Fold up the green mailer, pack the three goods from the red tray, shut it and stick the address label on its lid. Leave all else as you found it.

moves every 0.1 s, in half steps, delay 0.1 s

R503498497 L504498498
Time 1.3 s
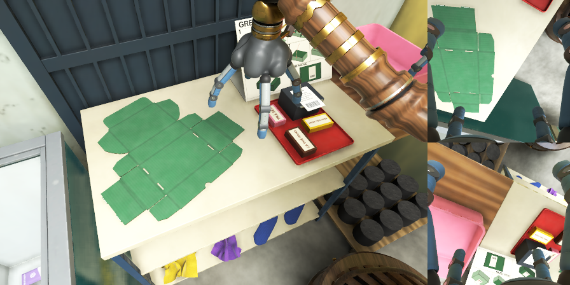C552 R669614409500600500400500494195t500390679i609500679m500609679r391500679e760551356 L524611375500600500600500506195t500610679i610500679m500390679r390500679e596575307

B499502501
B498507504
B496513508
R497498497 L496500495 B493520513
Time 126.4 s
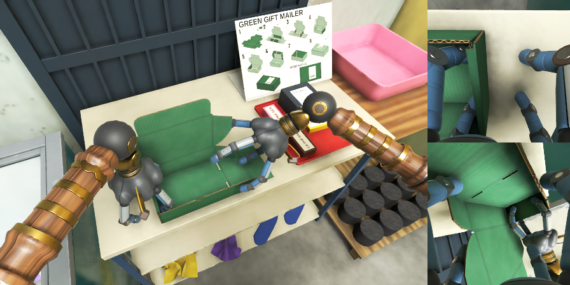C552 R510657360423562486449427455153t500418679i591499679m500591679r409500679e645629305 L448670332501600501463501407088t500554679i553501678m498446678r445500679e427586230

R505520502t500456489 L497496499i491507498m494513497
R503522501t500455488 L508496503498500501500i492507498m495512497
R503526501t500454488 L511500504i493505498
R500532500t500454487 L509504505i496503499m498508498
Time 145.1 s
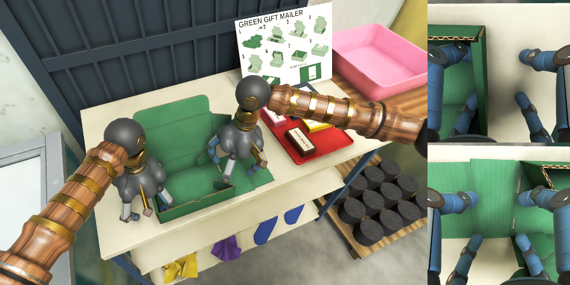C552 R512667362489599495407492537089t500446679i554500679m502554678r445500679e619603335 L448671334495600499462497407093t500555679i556503679m500442679r445500679e430587234

Rm498504501 Lm502503501
R501500497i502501501e500494504 Li508492503m502504501
R504500489m497503501 Li507491503
R506498489 Lm502505501
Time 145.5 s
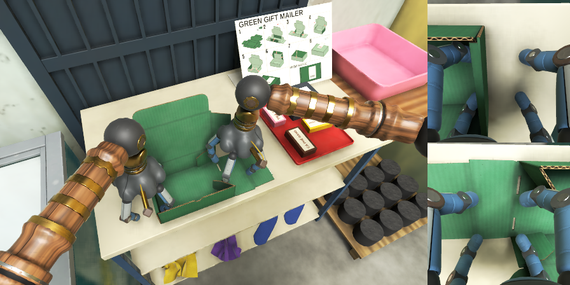C552 R512667362489599495407491537091t500446679i554500679m501556679r445500679e619602336 L448671334495600499462497407093t500555679i556502679m500442679r445500679e430587234

R506500489m498501500 Lm502506500
Li507490502
R503500497m499500499 Lm502507500
R523504511498500501500i501499500m499500500 Lm502508500
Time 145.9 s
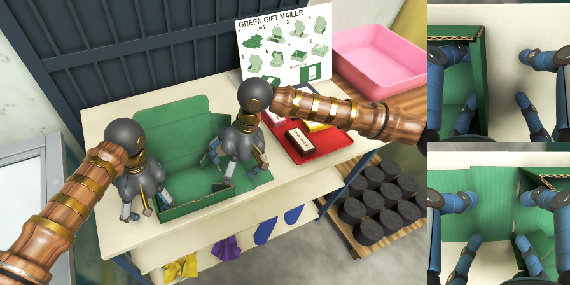C552 R513667360489599495408491537091t500446679i555501679m500557679r445500679e621603335 L448671334495600498462497408093t500555679i556502679m500442679r445500679e430587234

R552508527499500503500i501498500m499499500 Li506489502
R569506534500500500500 Li506489502m502509500
R572500531502500495500m501499500e545492501
R547498520i499500500m501499500 Li506489502m502509499
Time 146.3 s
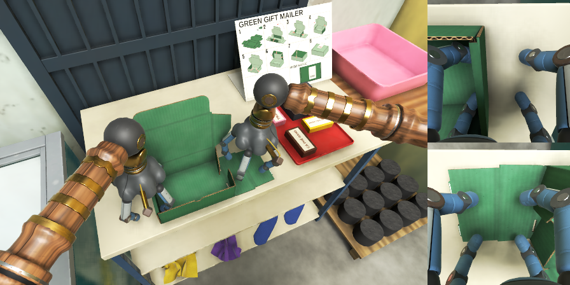C552 R524668366489599495408491537090t500446679i556500679m499556679r445500679e629604334 L448671334495600498462497408092t500555679i555500679m500443679r445500679e430587234

R517498508 Lm502509499
hold
Lm502506500
Li506492502m502505500
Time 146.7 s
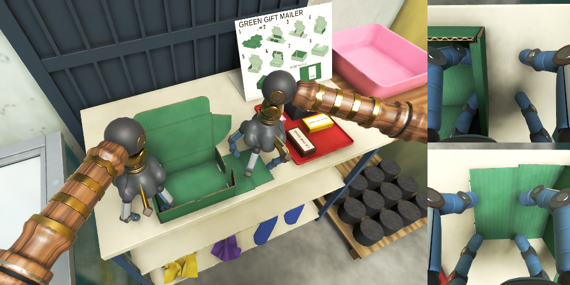C552 R529668368490599496408492537090t500446679i555500679m500555679r445500679e633603334 L448671334495600498462496408088t500555679i555499679m500447679r445500679e430587234

Rt500499500i501500500r499500500
R502498499501488497500t500493500i506500500m500506500r494500500
R504498498503474497500t500488500i512500500m500512500r488500500 Lm501504500
R504498498503466497500t500484500i517500500m500517500r484500500 Li506493502
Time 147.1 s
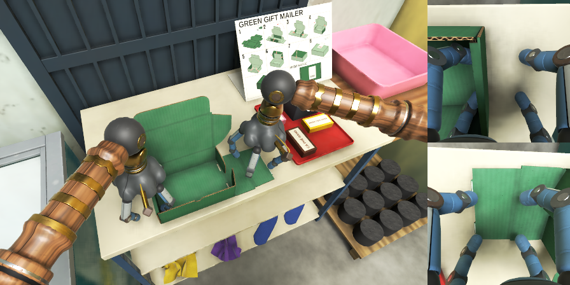C552 R529668368492600496405493531096t500442679i557500679m500557679r442500679e633603335 L448671334495600498462496408088t500555679i555499679m501447679r445500679e430587234

R505498497503464497500t500482500i519500500m500519500r482500500
R505498497503464497500t500483500i518500500m500518500r482500500 Lm501503500
R506498499505466496500i512500499e498476514
R506498499505466496500 Li506494502
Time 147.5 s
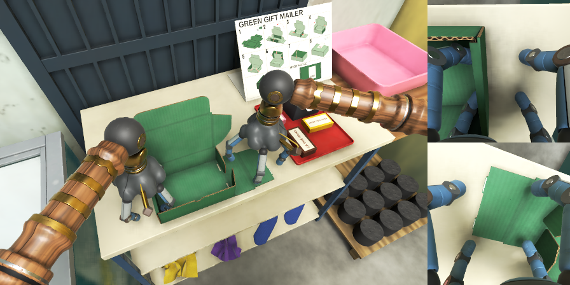C552 R531668368495600497400496504138t500421679i578500680m500579680r422500679e633599337 L448671334495600498462496408088t500555679i555499679m500447678r445500679e430587234

R507498497503464497500
R507502497503466497500 Lm501502501
R506504499503466497500 Li505494503
R504506498503472497500
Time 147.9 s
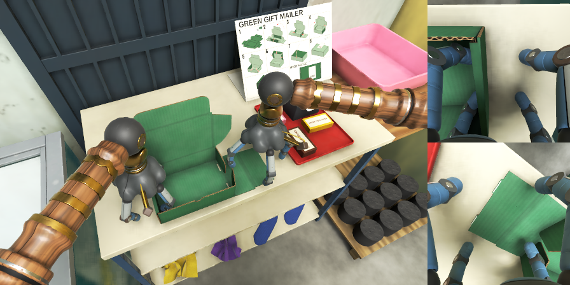C552 R532668368499600499403498477145t500418679i582500679m500582679r418500679e633595339 L448671334495600498462496408088t500555679i555499678m500447678r445500679e430587234

R504508498501480497500 Li505495503m500501501
R502512499502488499500
R502514499502494499500
R499512498500498500500 Lm501500501
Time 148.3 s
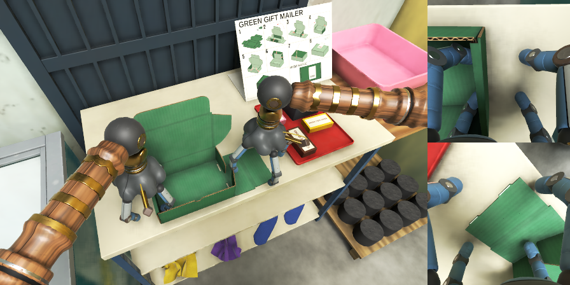C552 R533670368500600500407500463145t500418679i582500679m499582679r418500679e633594340 L448671334495600498462496408088t500555679i555499679m500447678r445500679e430587234

R499512498 Li506496503
R499512498m501501499
R501514497 Lm501499501
R499514498m502501500
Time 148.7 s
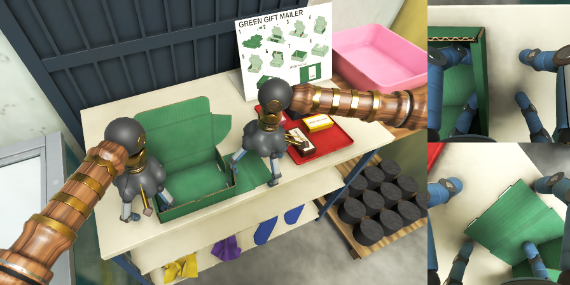C552 R533672368499600500407499463145t500418679i582500679m499582679r418500679e634595339 L448671334495600498462496408088t500555679i555499679m500447679r445500679e430587234

Li506497502
hold
Lm501498501
Rt500501500i498500500m501497501r501500500
Rt500507500i493500500m501491501r506500500 Li506497503m501498502
R501512497t500512500i488500500m500486501r511500500 Li506498503m501497502
Rt500512500i488500500r512500500
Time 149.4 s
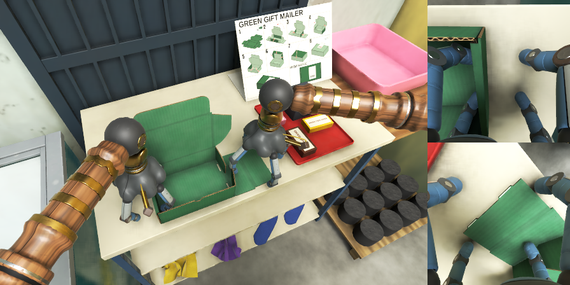C552 R533672368498600499407498463144t500418679i581500679m500582678r419500679e634595339 L448671334495600498462496408088t500555679i555499678m500446678r445500679e430587234

Rt500510500i488500500r512500500
Ri489500500m501487501r512500500 Lm500497502
Rt500508500i495500500m501487501r505500500 Li506499503
Rt500504500i495500500m501487500r505500499 Lm500496502
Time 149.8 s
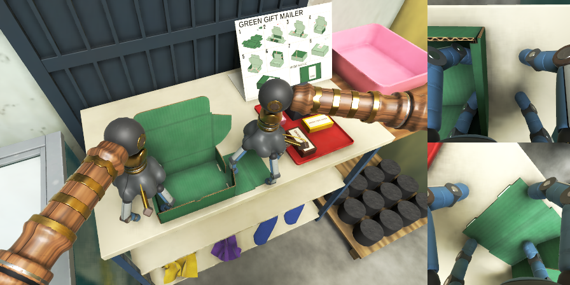C552 R533672368498600499407498463130t500429679i570500679m499579678r429500679e634595339 L448671334495600498462496407089t500555679i555499679m500446679r445500679e430587234

Rt500504500i500501500m501488500r505500500
Rt500505500m501488500
Rt500501500i499500500m501493500r501500500 Li506500503
Rt500502500i494500500m500495500r505500500 Lm500495502
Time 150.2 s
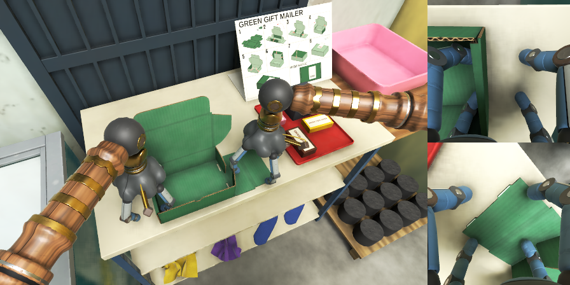C552 R533672368498600499407498463119t500435679i570500678m500574678r431500679e634595339 L448671334495600498462496407089t500555679i555499679m500446679r445500679e430587234

Rt500504499i489500499m500490500r510500499
Rt500507499i486500499m500486500r514500499
Li506501502
Lm500494502
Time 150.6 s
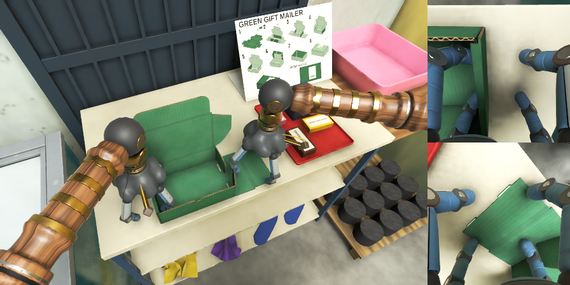C552 R533672367498600499407498463110t500441678i569500678m499571678r431500679e634595339 L448671334495600498462496407089t500555679i555499679m500446679r445500679e430587234

Rt500501500 Li507501502
hold
hold
Li506501503m499493502
Li506502503
hold
Lm499492502
hold
hold
hold
Li507503503m499491502
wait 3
Lm499490502
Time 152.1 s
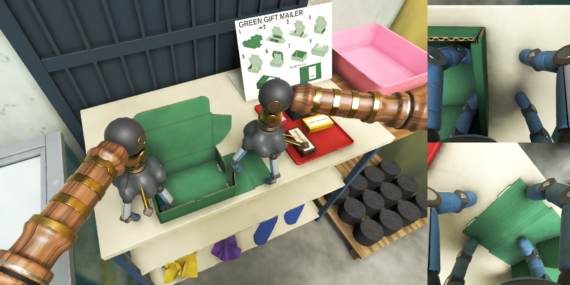C552 R533672367498600500407498463103t500443678i569500678m499566678r431500679e634595339 L448671334495600498463496407089t500555679i555499679m500446678r445500679e430587234

Li507504503
hold
hold
Lm499489502
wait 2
Li508505503m499489503
hold
R503512501e490492507
Re490492507
hold
Li508505503
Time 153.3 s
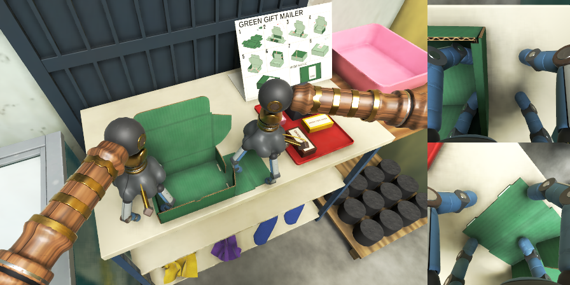C552 R533672368498600500407498463103t500443678i569500679m500565678r432500679e634594340 L448671334495600498463496407089t500555679i555499679m500446679r445500679e430587234

hold
R504502498502500495500 Lm498489503
R502490499503500492500 Li508506503
R497474499502500490500 Lm498488503
R494462496504500489500
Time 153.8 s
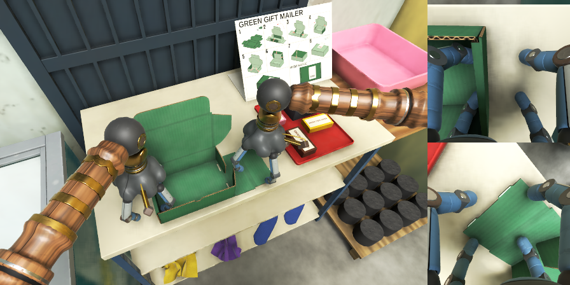C552 R533671368501600500407501463098t500443678i569501679m500561678r432501679e633593340 L448671334495600498463496407088t500555679i555500679m500447679r445500679e430587234

R490456493505500491500
R486456493502500490500t500495501i494499500m500508501r505499500 Lm498487503
R481458493502500490500i491499500m500502501r508499500 Lm498486503
R478458490503500492500t500496501i490499500r509500500
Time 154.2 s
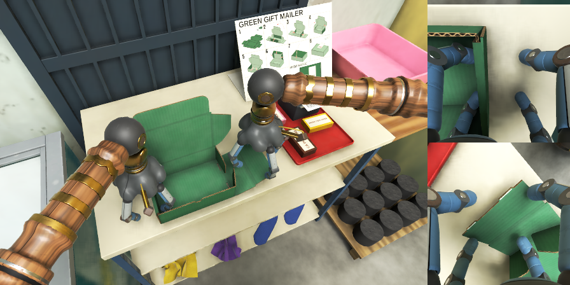C552 R531661367508600503408508463102t500441678i569500679m500563679r432500679e628588343 L448671334495600498463496407088t500555679i555500679m500446679r445500679e430587234

R475462489503500492500i489499499r511500499
R475470489503500492500i498500500r503500499
R481478491504500494500r499500500 Lm498486503
R486484493502500495500i503500500e473482508
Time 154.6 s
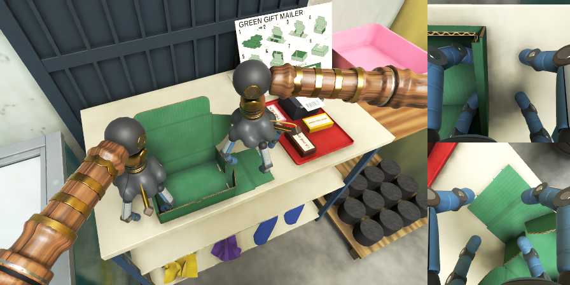C552 R526653365513599506408514463104t500438679i559500679m500562679r441500679e620584346 L448671334495600498463496407089t500555679i555500679m500446679r445500679e430587234

R491490495i502500500 Lm498485502
Rr499500500
Li509505502
hold
Lm498487503
